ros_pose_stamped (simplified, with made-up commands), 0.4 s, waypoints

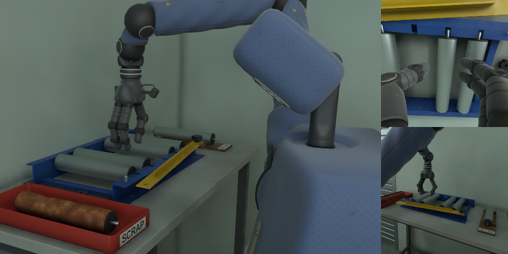R 533 -467 119, 0 1 -100, 19 98 1, 58, tips 0 -41 176, 15 40 178, -15 40 178. Base. Camera 118 646 416, 20 -96 -21, -98 -22 3
pose: {position: {x: 0.5328, y: -0.4667, z: 0.1188}, orientation: {x: -0.097, y: -0.995, z: -0.005, w: 0.002}}
gripper: {position: 0.0579}
thumb: {thumb_x: 0.0000, thumb_y: -0.0409, thumb_z: 0.1764}
index: {index_x: 0.0152, index_y: 0.0396, index_z: 0.1785}
middle: {middle_x: -0.0152, middle_y: 0.0395, middle_z: 0.1782}
base: {forward: 0.0000, left: 0.0000, turn_left: 0.000}

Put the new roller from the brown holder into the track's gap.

pose: {position: {x: 0.5158, y: -0.6120, z: 0.1178}, orientation: {x: -0.101, y: -0.995, z: 0.004, w: 0.002}}
gripper: {position: 0.0585}
thumb: {thumb_x: 0.0000, thumb_y: -0.0413, thumb_z: 0.1764}
base: {forward: 0.0000, left: -0.0001, turn_left: 0.000}
